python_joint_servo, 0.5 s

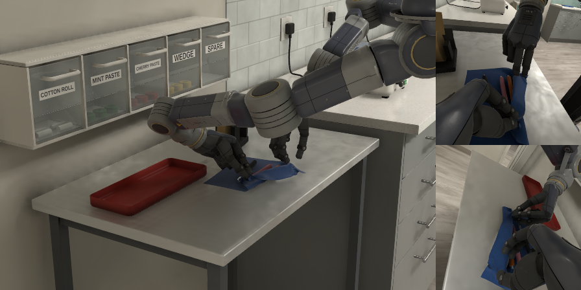R joints 24 87 -112 105 60 -38 41, 403 37 905, -6 1 -100, 55 83 -3, 26, tips 15 26 124, 24 68 126, 6 68 125, -10 40 66, -22 39 59. L joints 24 68 -81 32 115 -104 -62, 471 160 891, -67 0 -74, -5 100 4, 0, tips 14 -38 126, 23 -48 125, 8 -49 126, -10 -43 56, -22 -42 51. Torso joints 603. Base. Camera -152 1496 1443, 44 -84 -31, -89 -46 -1
right.servo_j([0.422, 1.527, -1.958, 1.832, 1.047, -0.657, 0.713])
right.gripper.move(0.026)
right.move_thumb(0.015, 0.026, 0.124)
right.move_index(0.024, 0.068, 0.126)
right.move_middle(0.006, 0.068, 0.125)
right.move_ring(-0.010, 0.040, 0.066)
right.move_little(-0.022, 0.039, 0.059)
left.servo_j([0.411, 1.184, -1.414, 0.557, 2.000, -1.812, -1.091])
left.gripper.move(0.000)
left.move_thumb(0.014, -0.038, 0.126)
left.move_index(0.023, -0.048, 0.125)
left.move_middle(0.008, -0.049, 0.126)
left.move_ring(-0.010, -0.043, 0.056)
left.move_little(-0.022, -0.042, 0.051)
torso.move(0.603)
base.move(0.000, 0.000, 0.000)

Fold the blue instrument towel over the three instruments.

right.servo_j([0.398, 1.418, -2.004, 1.847, 0.749, -0.728, 0.925])
right.move_thumb(0.015, 0.027, 0.124)
right.move_index(0.025, 0.068, 0.126)
right.move_middle(0.007, 0.068, 0.125)
right.move_little(-0.021, 0.039, 0.059)
left.servo_j([0.413, 1.184, -1.407, 0.562, 1.994, -1.814, -1.086])
left.move_thumb(0.017, -0.058, 0.119)
left.move_index(0.021, -0.040, 0.122)
left.move_middle(0.006, -0.040, 0.122)
left.move_ring(-0.010, -0.042, 0.056)
left.move_little(-0.021, -0.042, 0.051)
torso.move(0.602)
